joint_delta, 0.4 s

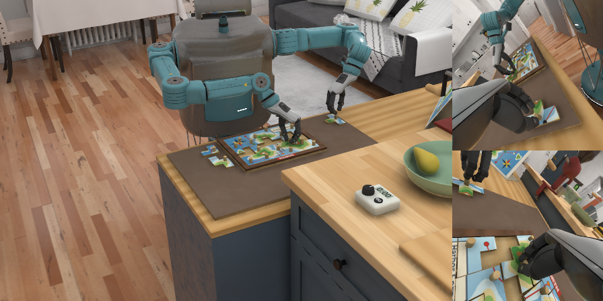R joints 102 2 -91 97 57 -64 51, 485 145 44, 0 0 -100, 65 76 0, 4, tips 15 37 125, 24 56 126, 6 58 125. L joints 122 113 -104 131 111 -67 -46, 344 371 60, 0 0 -100, -50 86 0, 18, tips 16 -31 125, 24 -64 126, 6 -63 125. Torso joints 153. Base. Camera 2191 -370 968, -87 15 -48, 20 98 -6

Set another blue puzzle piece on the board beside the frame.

R510501511502514493493496t500505499i500499499m500498499 L500500500500500500500501t500501500i500500500m500500500
